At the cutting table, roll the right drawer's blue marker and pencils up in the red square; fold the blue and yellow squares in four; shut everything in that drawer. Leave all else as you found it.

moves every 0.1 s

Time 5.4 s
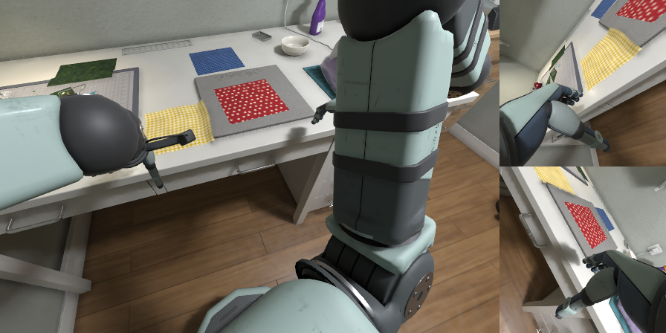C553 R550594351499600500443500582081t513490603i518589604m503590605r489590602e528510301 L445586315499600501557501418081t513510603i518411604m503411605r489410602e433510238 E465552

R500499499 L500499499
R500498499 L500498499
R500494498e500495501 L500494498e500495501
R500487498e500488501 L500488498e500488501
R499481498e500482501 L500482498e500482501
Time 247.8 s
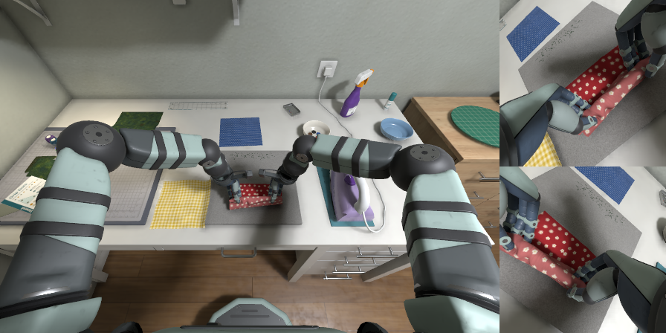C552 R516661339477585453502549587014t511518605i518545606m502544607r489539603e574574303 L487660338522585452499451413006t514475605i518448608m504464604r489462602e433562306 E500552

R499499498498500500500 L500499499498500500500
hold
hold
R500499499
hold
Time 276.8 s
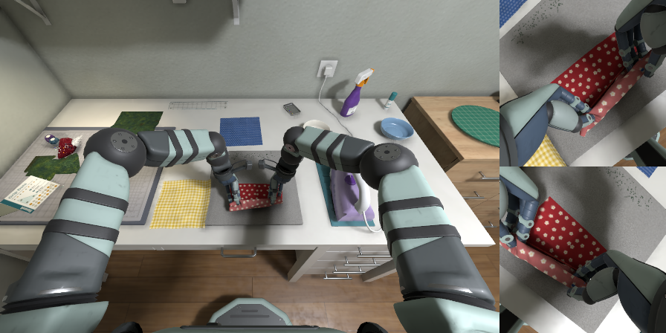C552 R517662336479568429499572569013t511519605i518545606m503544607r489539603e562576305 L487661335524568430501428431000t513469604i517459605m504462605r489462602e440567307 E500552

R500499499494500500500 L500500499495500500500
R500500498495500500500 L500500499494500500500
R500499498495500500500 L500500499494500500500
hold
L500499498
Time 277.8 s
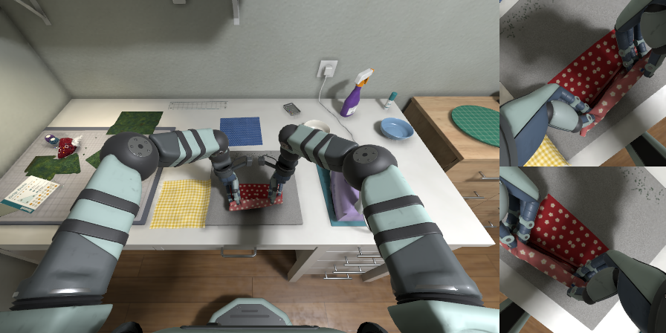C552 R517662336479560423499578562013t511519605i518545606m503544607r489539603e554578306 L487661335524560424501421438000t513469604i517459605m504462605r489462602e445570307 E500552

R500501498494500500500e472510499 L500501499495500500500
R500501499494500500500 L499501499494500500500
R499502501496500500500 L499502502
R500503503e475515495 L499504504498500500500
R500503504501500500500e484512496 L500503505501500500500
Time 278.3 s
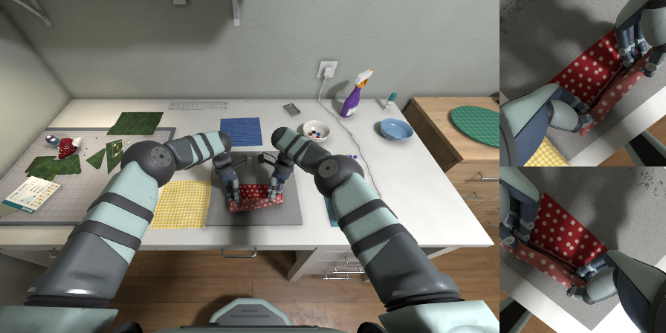C552 R517664338479555419499583556013t512518605i518545606m503542606r489539603e542584305 L487663337524555420501417444000t513469604i517459605m504462605r489462602e451575307 E500552

R500502503504500500500e495506499 L501501505504500500500
R501502502505500500500e504501501 L500500504505500500500
R502503501505500500500e510499501 L500500503506500500500
R502503500505500500500 L500501502506500500500
R502503499506500500500 L500500502506500500500
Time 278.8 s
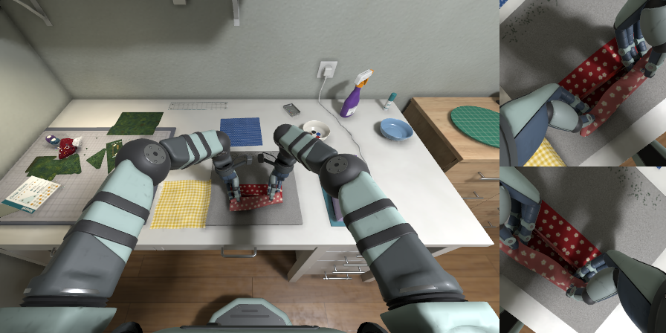C552 R516664341479562425499577564013t512517605i518544606m503541606r489539603e544583306 L487664340524563426501423436000t513469604i517459605m504462605r489462602e449574307 E500552

R502503499506500500500 L500500501506500500500
R502502499506500500500 L500500500505500500500
R501503498505500500500 L500500500505500500500
R501503498505500500500 L500500500506499500500
R501503498506500500500 L500499500506499500500
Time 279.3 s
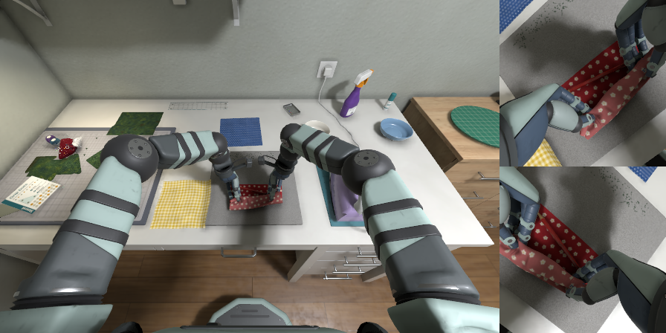C552 R516664342479570431499570572013t512517605i518543605m503541606r489539603e555581306 L487664341524570433501430428000t513469604i517459605m504462605r489462602e444571307 E500552

R500503498506500500500 L500499500505500500500
R500502498506500500500 L500499500505500500500
R501503498505500500500 L500500500506500500500
R501503499505500500500 L499500500506500500500
R500503498506500500500 L499500499506500500500e493500499
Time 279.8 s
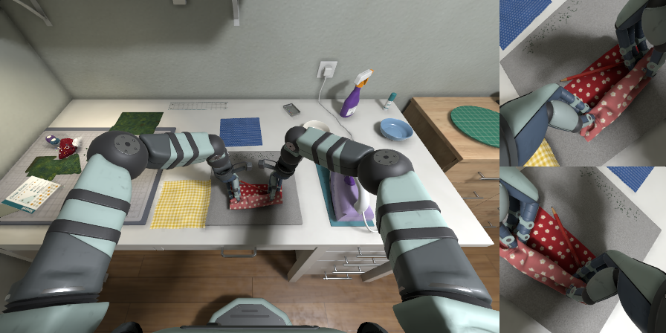C552 R516665343479576438498563578013t512517605i518543605m503541606r489539603e562580306 L487664341524576439501437422000t513469604i517459605m504462605r489462602e440569307 E500552

R500503498506500500500 L500500499506500500500
R501503498506500500500 L500499499506500500500
R500503498505500500500 L500499500505500500500
R500503498505500501500 L500500500505500500500
R500503498506500501500 L500500499506500500500
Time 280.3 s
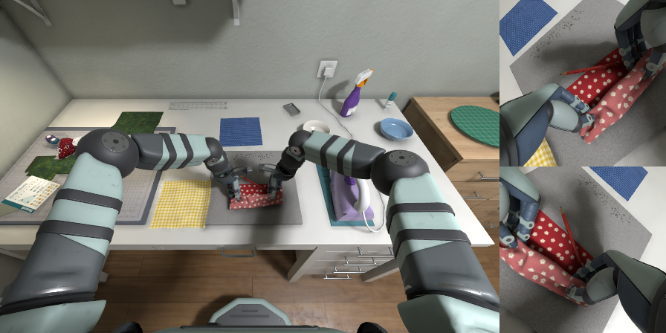C552 R516664344479582448498553585013t511517605i518543605m503541606r489539603e568579305 L487664342524582448501447415000t513469604i517459605m504462605r489462602e437568307 E500552

R501503497506501500500 L500500499506500500500
R500503497505501500500 L500500499505500500500
R500502497505500500500 L500500499505500500500
R500502497506500500500 L500499499506500500500
R500502497506500500500 L500499498506500500500
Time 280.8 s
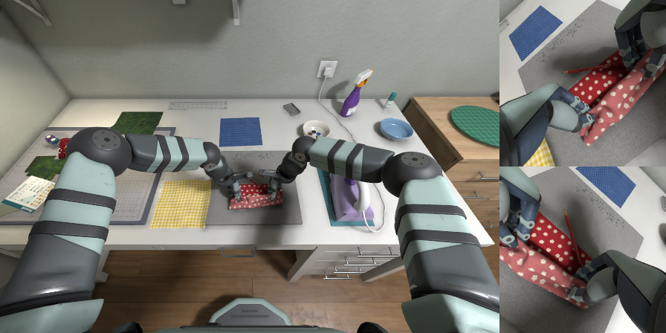C552 R516665343479588457498544590013t511517605i518543605m503542606r489539603e573579303 L487664342524587457501456410000t513469604i517459605m504462605r489462602e434566307 E500552

R500502497505500500500 L499500498506500500500
R500502498505500500500 L499501498506500500500
R501502498506500500500 L500500499505499500500
R501502497506501501500 L500500499505499501500
R500502497506501501500 L500500498506500501500
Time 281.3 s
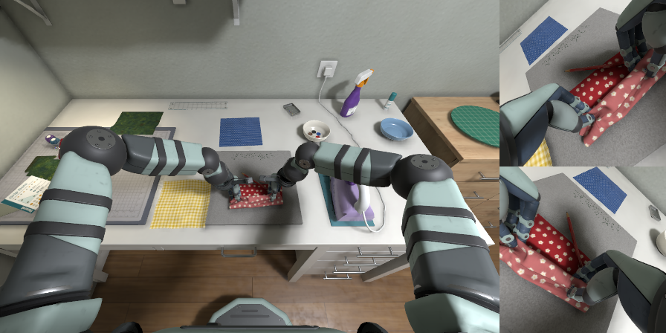C552 R516665343478591466498535594013t510517605i518543605m503543606r489539603e577579302 L487665342523591467502465406000t513469604i517459605m504462605r489462602e432565306 E500552

R500502497506500500500 L500500498506500500500e496504500
R500502498505500500500 L499500498505500500500
R500502498505500500500 L499500498505500500500
R500501498506500500500 L500500498506500500500
R501501497506501500500 L500499499506500500500
